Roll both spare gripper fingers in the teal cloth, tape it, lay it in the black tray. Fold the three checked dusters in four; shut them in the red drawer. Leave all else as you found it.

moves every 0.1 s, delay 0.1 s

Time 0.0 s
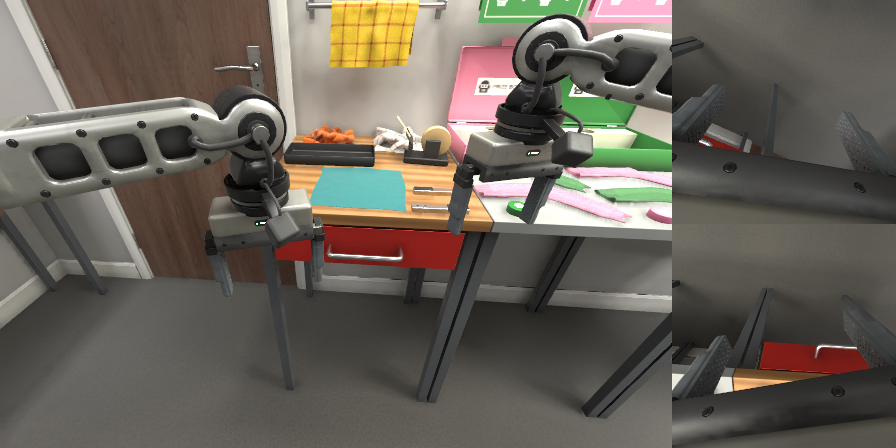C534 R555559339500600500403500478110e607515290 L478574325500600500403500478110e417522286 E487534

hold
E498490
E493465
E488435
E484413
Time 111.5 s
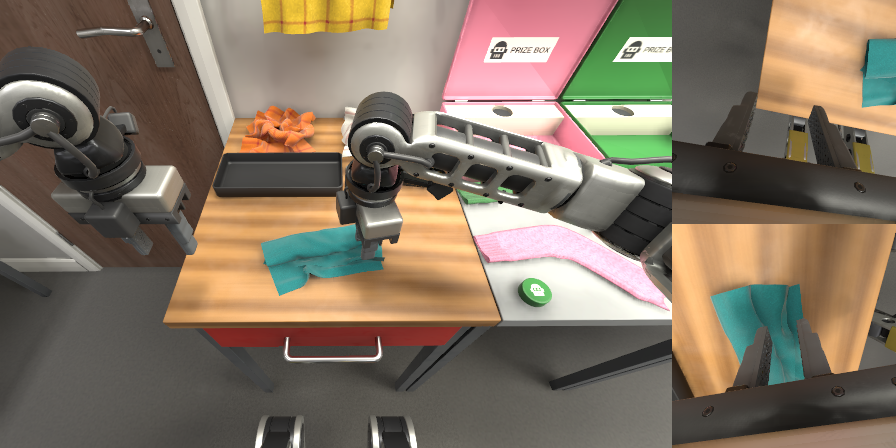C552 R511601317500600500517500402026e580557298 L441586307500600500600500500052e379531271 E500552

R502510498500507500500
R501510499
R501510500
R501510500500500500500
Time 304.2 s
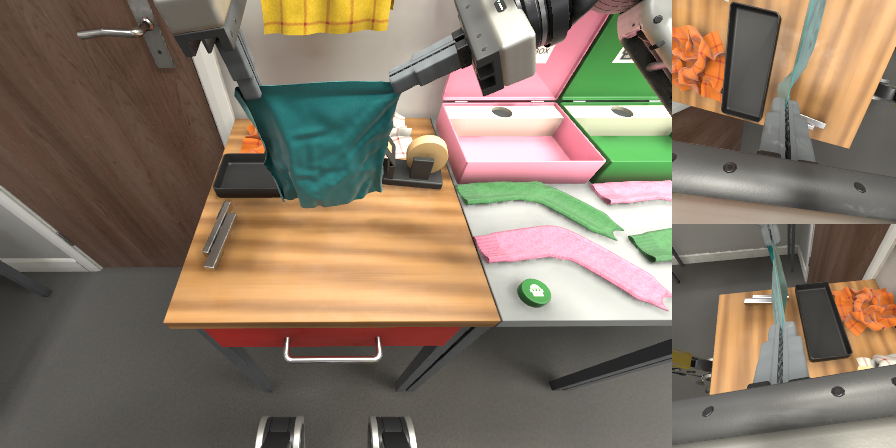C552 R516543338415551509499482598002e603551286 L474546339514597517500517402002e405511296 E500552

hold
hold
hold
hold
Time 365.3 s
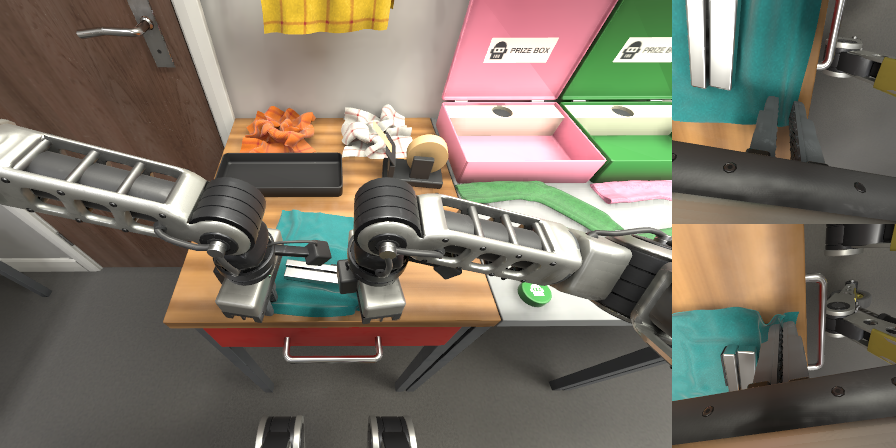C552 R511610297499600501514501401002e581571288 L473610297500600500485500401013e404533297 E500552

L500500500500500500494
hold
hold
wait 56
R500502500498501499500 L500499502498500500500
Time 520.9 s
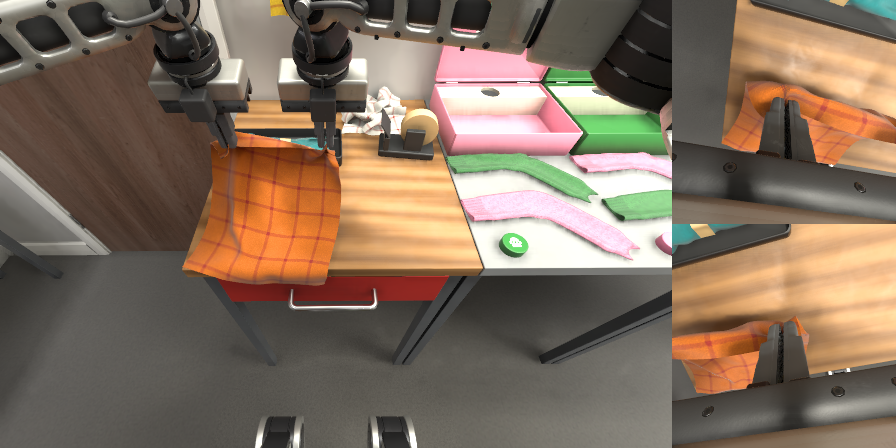C552 R495574352500598520600500500003e559519308 L456574352500598520600500500002e400527295 E500552

R500504523 L500504523503500500500
R500504523502500500500 L499504523503500500500
R499504523503500500500 L499505523
R499504522503500500500 L499504523503500500500
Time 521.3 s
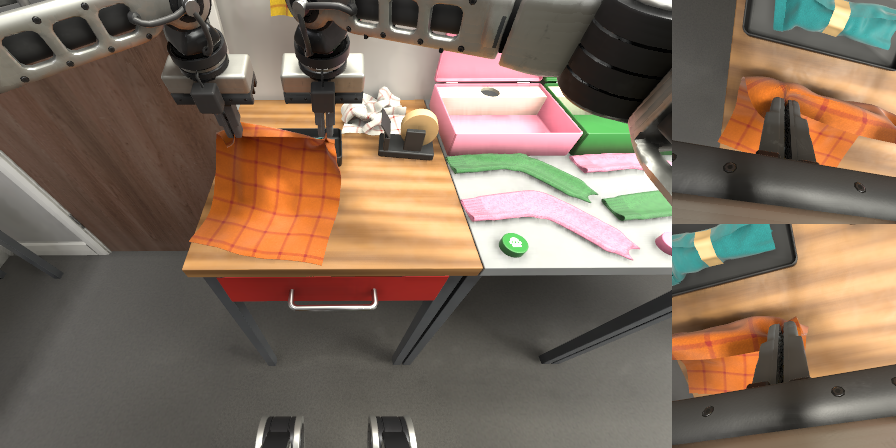C552 R494576362500597523600500500003e554521309 L455577362500597523600500500002e405528298 E500552

R499504522503500500500 L500504523503500500500
R499504521503500500500 L500504521503500500500
R500503514 L500503513
hold
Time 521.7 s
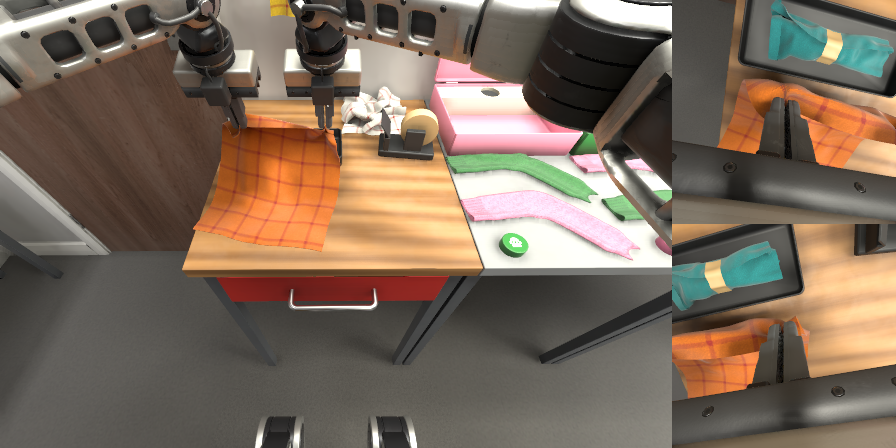C552 R494578372500596527600500501003e547523308 L455579372500596527600500500002e410529301 E500552

hold
hold
hold
hold
R498503494499502500500 L498503497499501500500
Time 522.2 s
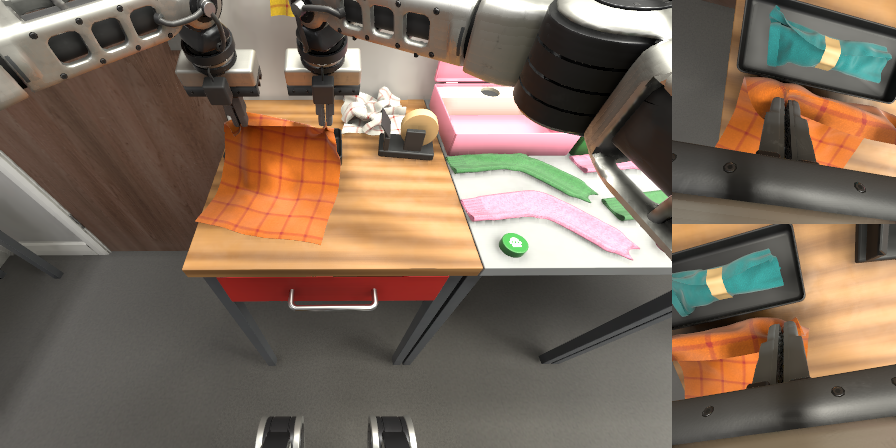C552 R494579373500596527600500501003e547524308 L455579373500596527600500500002e410529301 E500552

R496507488499504500500 L496506495499503500500
R495509485499505500500 L496509494499505500500
R496509485498505500500 L496509494498505500500
R496509486498505500500 L496509493498504500500e494499497
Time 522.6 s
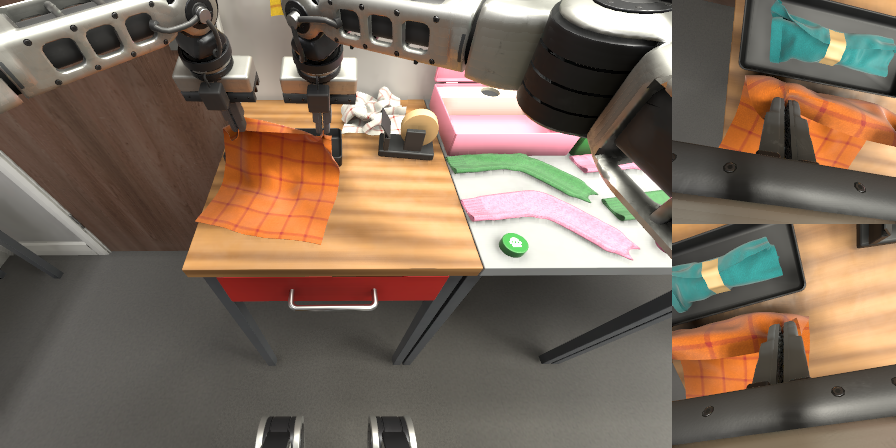C552 R493581369501596527600500496003e548524309 L454581371501596526600500496002e409530300 E500552

R496509486498505500500 L496508493498504500500e494499497
R496508486498504500500 L496507492499504500500
R495507486499503500500e502500500 L496507491499503500500
R495507486499503500500e501498500 L496507490499503501500
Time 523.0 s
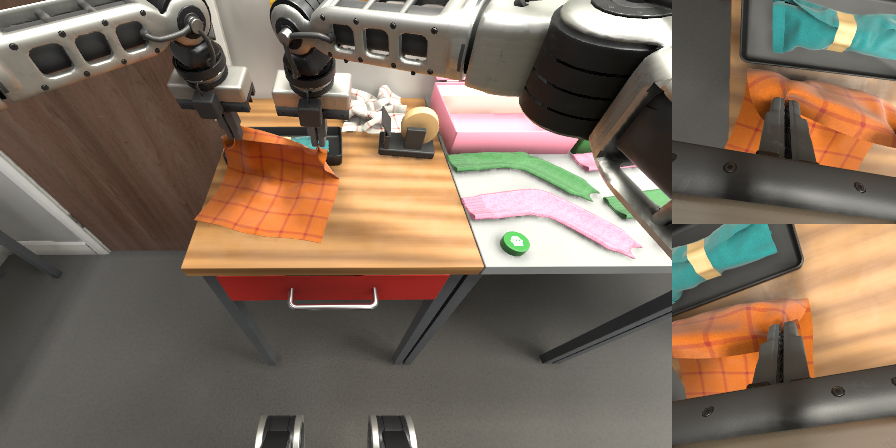C552 R491583363503597524599500489003e548525309 L452583368503597524599500490002e406529299 E500552

R495508486499503501500 L497507490499503501500
R496508487498502501500 L496508490498503500500
R496507487498502500500 L496507490498503500500
R495507486499503500500 L496507489499503500500
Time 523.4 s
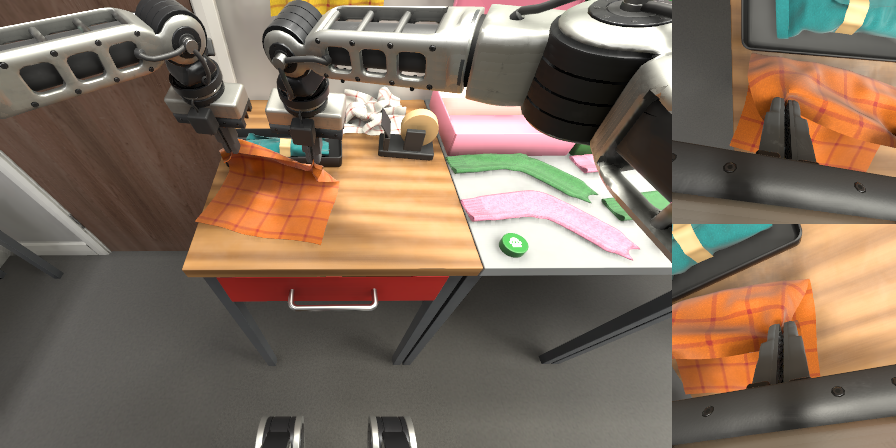C552 R489588357503597522599501485003e549526309 L450588364503598522599500485002e402531297 E500552

R495508486499503500500 L496508489499503500500
R495509486498502500500 L496509488498502500500
R495510485498502500500 L496511488498502500500
R495511484 L496512487
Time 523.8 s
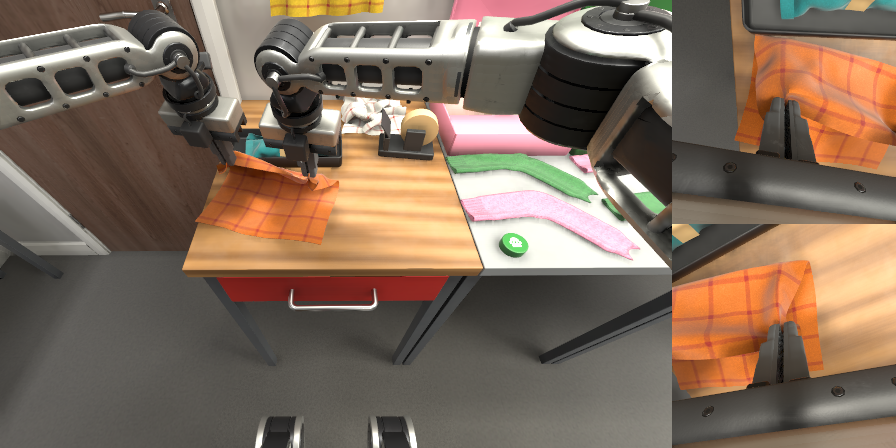C552 R487591351504598520598500481003e549528309 L449591359504598520598500482002e399532294 E500552

R495512485499501500500 L496512487499501500500
R496512485498502501500 L496512487498502501500
R496512485498502501500 L496512487498502501500
R497512487498501500500 L497511488
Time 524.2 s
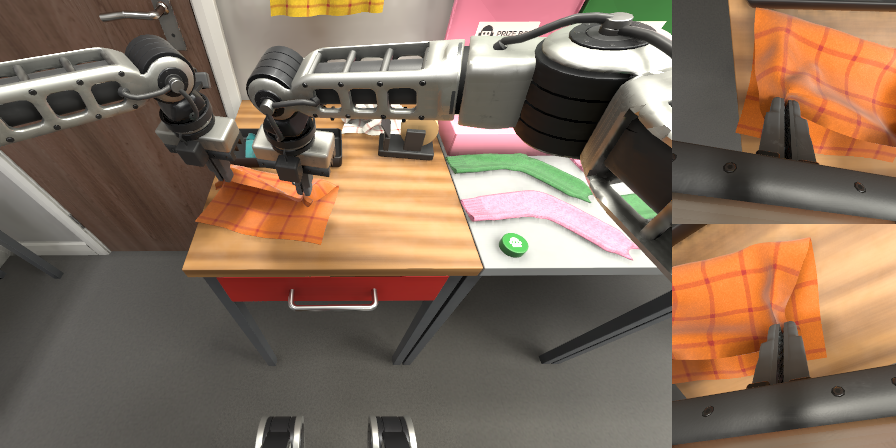C552 R485596344504598518598500478003e549530309 L447596353504598518598500479002e396534291 E500552

R496511488498500500500 L497511489498500500500
R497511488 L497511489
R498511488499500500500 L498511489498500500500
R498511489498500500500 L498510490
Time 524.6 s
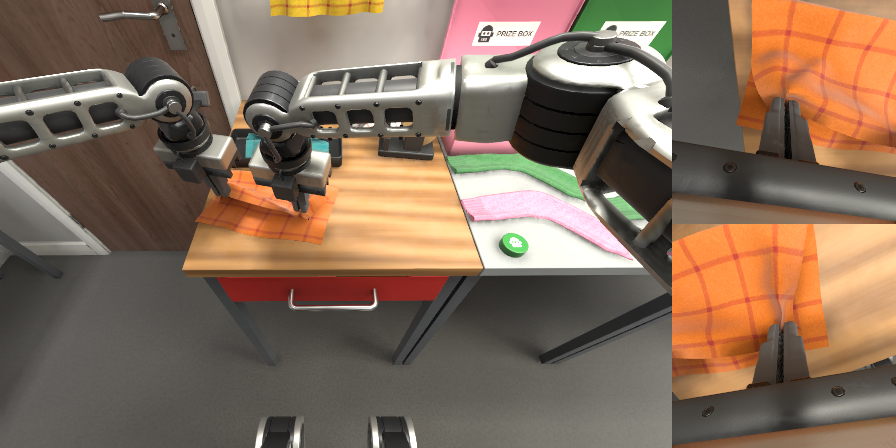C552 R483601339503599516597500478003e549533308 L446601348503599515598500478002e394536289 E500552

R497510490498500501500 L498510491499500501500
R498506494 L498506494
R500502498
L500500500
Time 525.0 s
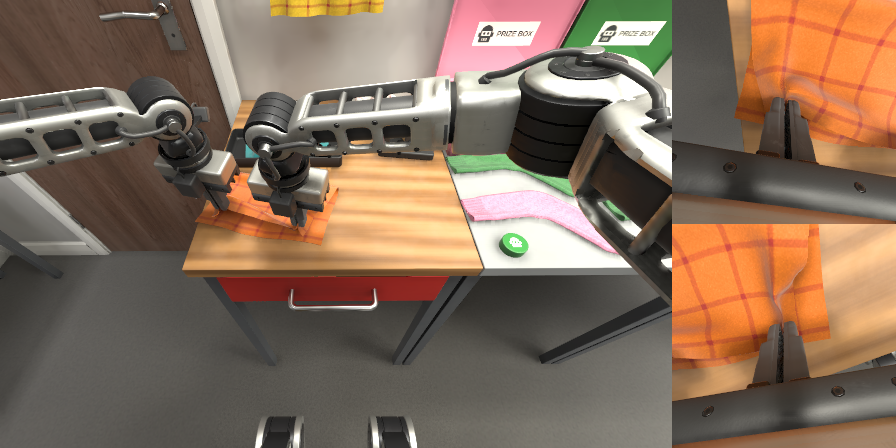C552 R482605335503599514597500478003e549535308 L445605345502599514598501478002e392538288 E500552

hold
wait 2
R499501498 L499501498
R498502497 L498502496
R497503496 L497503495
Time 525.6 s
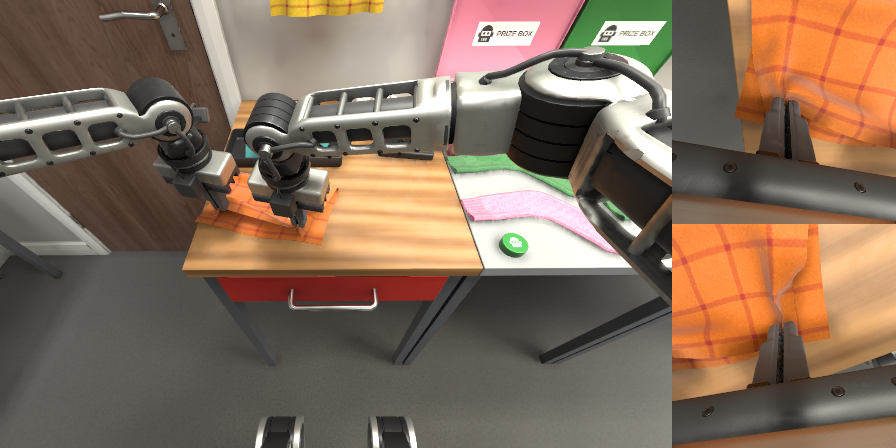C552 R482605335503599513597500477003e549535308 L445605344502599514598501478002e392538287 E500552

R497503496500499499500 L497503496500500499500
R498503496 L497503496
R498502497 L498503496
hold
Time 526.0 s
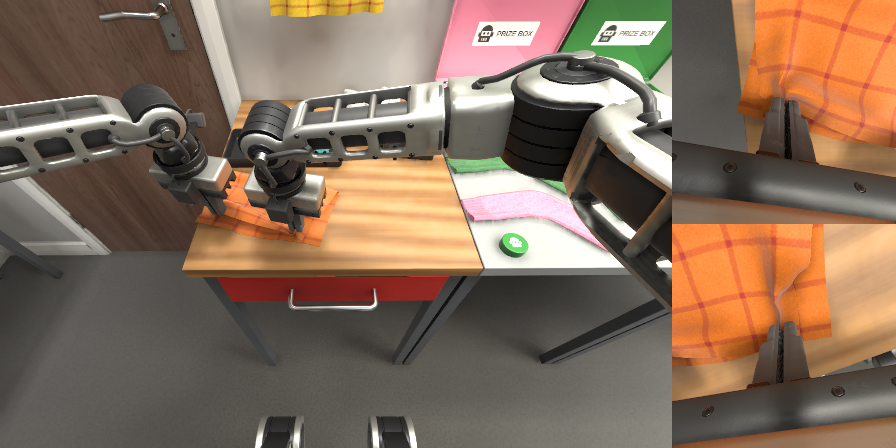C552 R481607333504599513598499478003e547536308 L443607342503599514598500478002e391538286 E500552

R499501499
L499500500
R500500500
L500500500
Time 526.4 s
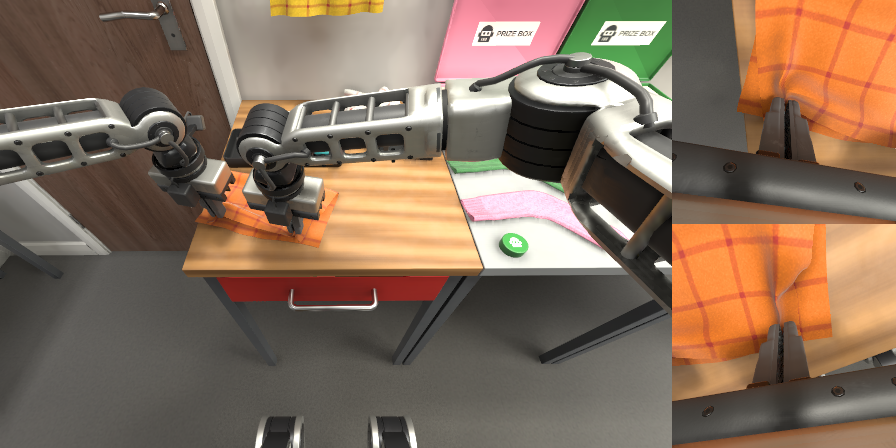C552 R481607332504599513598500478003e547536308 L443607342503599514598500478002e390538285 E500552

hold
hold
L500500501
hold
hold
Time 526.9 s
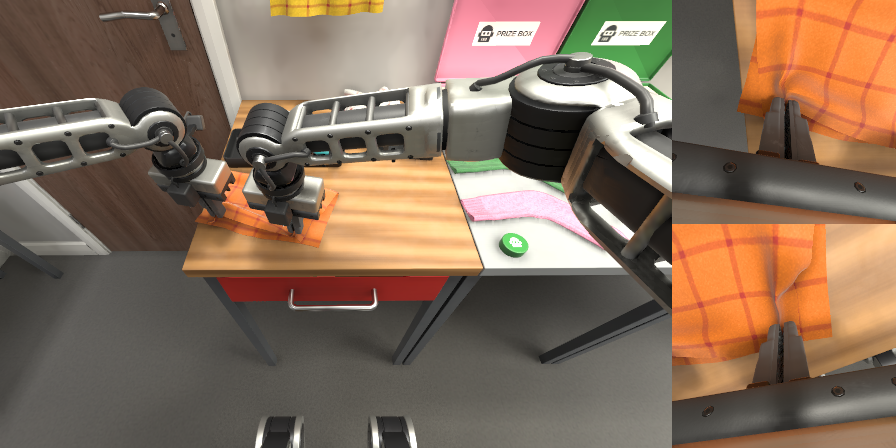C552 R481607332503599514598500478003e547536308 L443607342503599514598500478002e390538285 E500552

hold
R500500500500500500521 L500500500500501500521
hold
hold
hold
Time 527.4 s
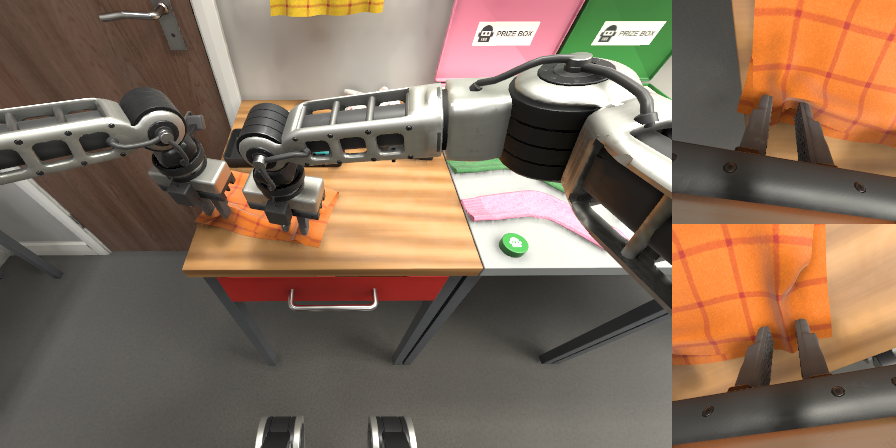C552 R481607332503599514598500478024e547536308 L443607342503599514597500477023e390538285 E500552

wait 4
R500491500 L500491499500499500500
R500482499500500501500 L500482498
R500478499 L500478498
R500480499 L500479498
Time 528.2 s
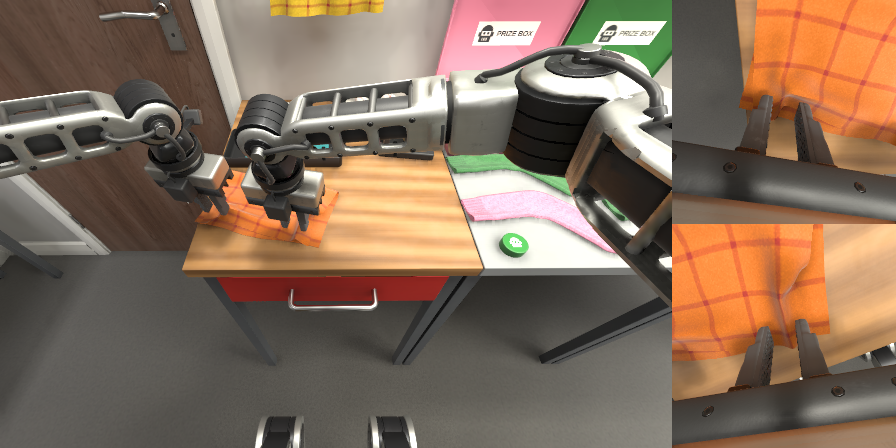C552 R481603332503599514598500478024e548534308 L443603342503599514598500478023e390537285 E500552

R500481499 L499481498
R500481498 L499481498
R500481498 L499481497
R499482498 L500482497
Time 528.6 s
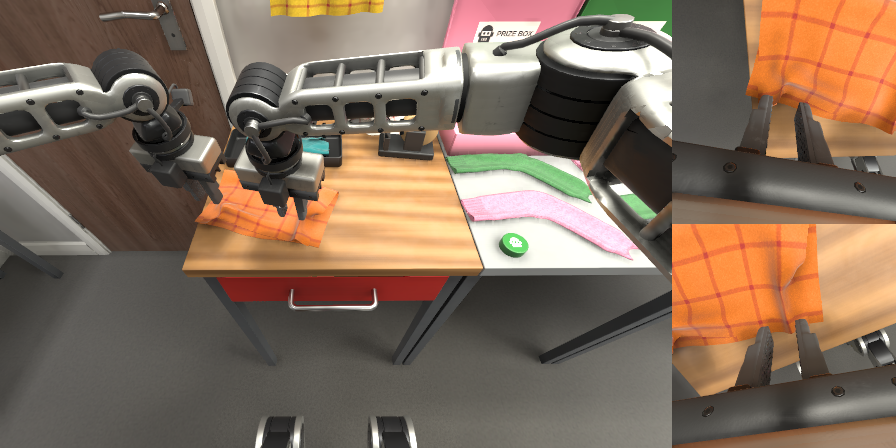C552 R481595332503599514598500478024e549529309 L443595341503599514598500478023e388534284 E500552

R499489499 L500489498
R500497499
R500500500
hold
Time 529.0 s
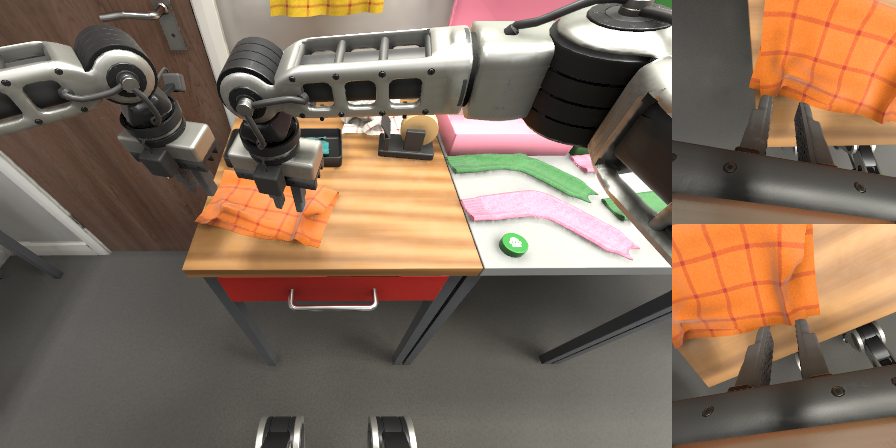C552 R481590331503599513598500478024e549527309 L443590340503599514598500478023e388532284 E500552

hold
hold
R513497503500499500512 L510501501499500501514
R527494507 L520501502498501501500
R534493509501499501500 L525501503497502501500
